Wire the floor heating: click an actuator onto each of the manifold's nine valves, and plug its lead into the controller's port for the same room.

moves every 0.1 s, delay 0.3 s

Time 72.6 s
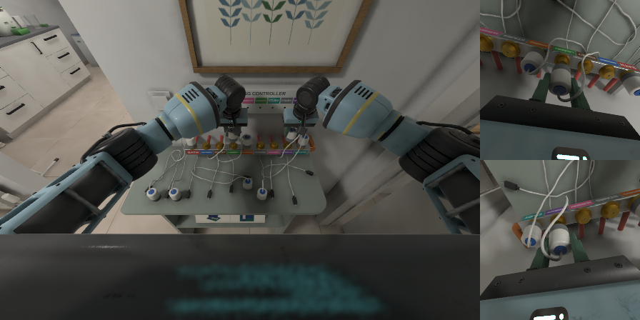C551 R550610380500597526400500499036e597558305 L490609379500597526400500499036e435564311 E500551

hold
R499511501500500501500 L500511500
R499521501501500502500 L500521500501500500500
R500523501 L500523500
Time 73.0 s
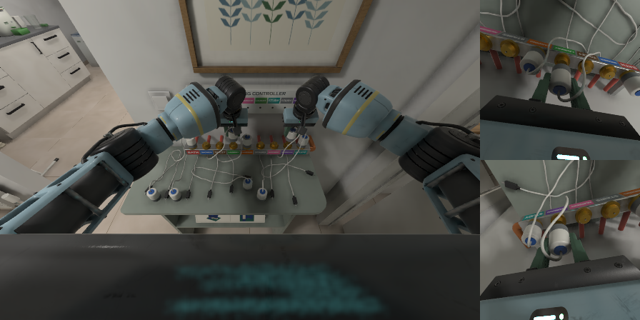C551 R550609380500597526400501499036e597558305 L490609379500597526400500499036e435564311 E500551

R501518501 L500518500
R500518500 L500517499
R499521500 L500521500
R499520500 L500520500
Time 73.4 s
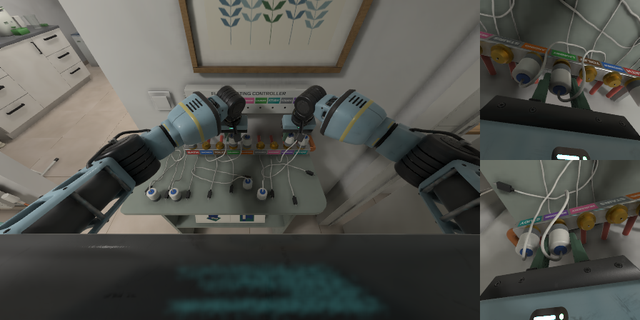C551 R550617380499596526400499499036e597562304 L490617379500596527400500499036e435568310 E500551

R499518500 L500516500
R499508500e502500502 L500508500
R499501500 L500501500
R499499500 L500499500
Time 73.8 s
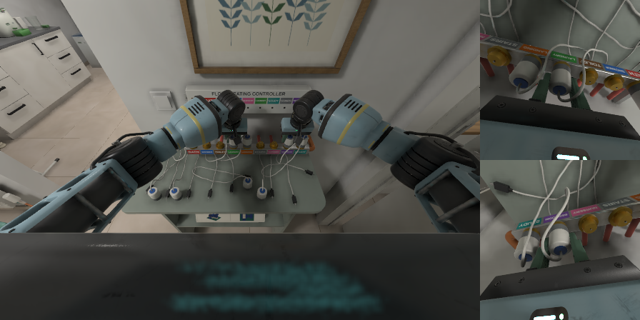C550 R550620382499596528400499499036e596564305 L490619381500596528400500499036e436570311 E500551

hold
hold
R499499500499500500512 L500499500500500500512
hold
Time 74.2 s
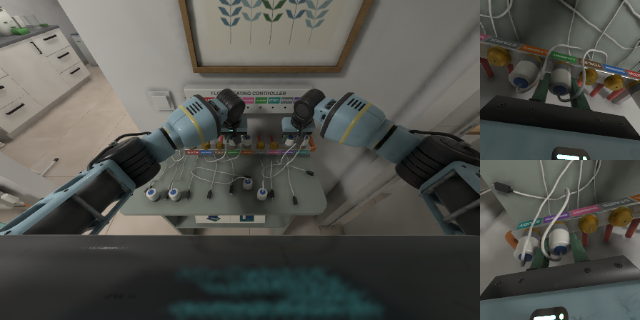C551 R550618379499596527400499499036e597562303 L490618379500596527400500499036e435569309 E500551

R500499500
hold
hold
hold
R500499499 L500499500
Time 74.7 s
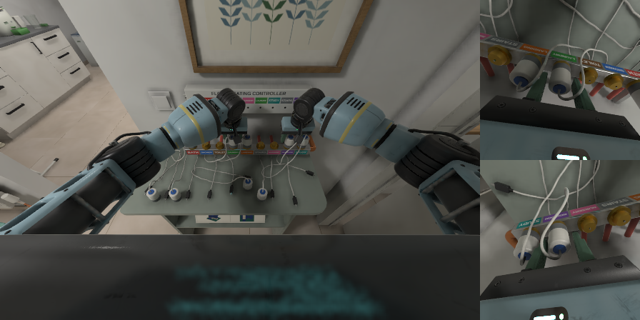C551 R550618380499596527400499499048e597562304 L490618379500596527400500499048e435569309 E500551

R500487500 L500487500
R500474500 L500474499499501500500
R497471495500504500500 L496472496500506500500e489486503
R492477490500510500508 L491479492500512500508e479491501
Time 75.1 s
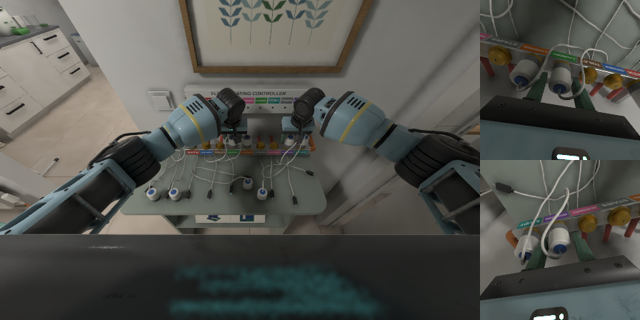C551 R550617380499597526400499499048e597562304 L490617379500596527400500499048e435569309 E500551

R481487482500516500500 L480488486499521500500e463500498
R470498473499521500500 L469497478499530500500e449508492
R465508469499523500500 L461504474499534500500
R462512469500523500500 L459506473500535500500
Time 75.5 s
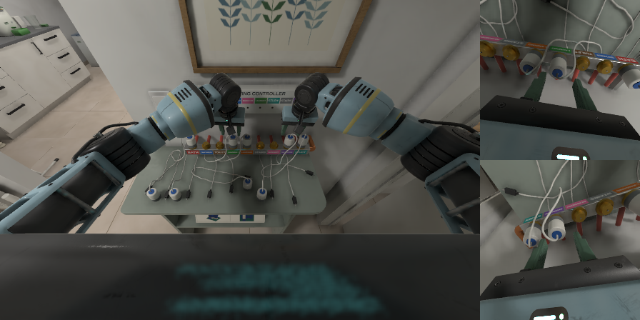C550 R547606377502596527400499510056e597557305 L487606377504596527401500513056e430564311 E500551

R463518468499523500500 L459512472499535500500
R463519468499523500500e473513506 L459512472499535500500
R464519469500522500500 L458512472500535500500
R463520469500522500500 L458512472500535500500
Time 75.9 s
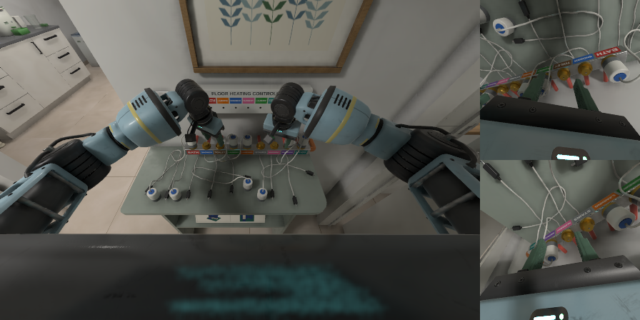C550 R532610363510597524410499543056e591561307 L471608365516596521420500560056e407568305 E500551

R464522469499523500500 L458512472499534500500
R467523472499523500500 L458512472499535500500
R475524479500518500500 L458512472499535501500
R485524487500513500500 L457511472500535501500
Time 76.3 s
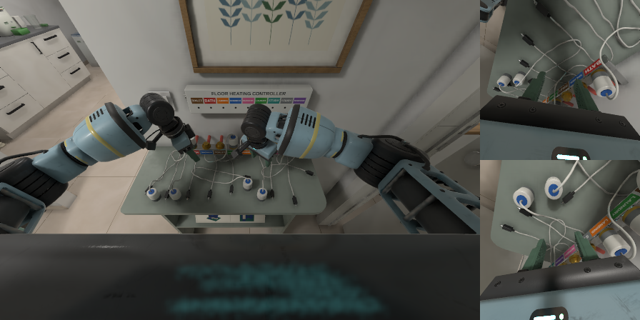C551 R518617351517597520426499567056e579568309 L455612355524596512455500590056e387570293 E500551

R494517494 L458511473500535500500
R499508498500502500500 L457512473500535500500
R500503500 L458514473500535500500e481491479
Re501497502 L461516475499534500500
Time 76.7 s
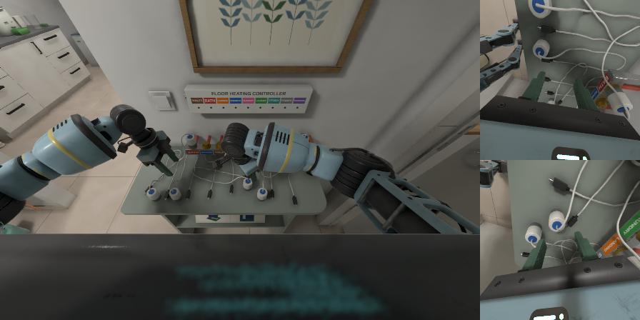C551 R506628341522597513449500586056e567576307 L433618341526597497514500599056e374568281 E500551

L471519481499527500500
L482519489500518500500
L491514495500510501500
R500500500 L497507499
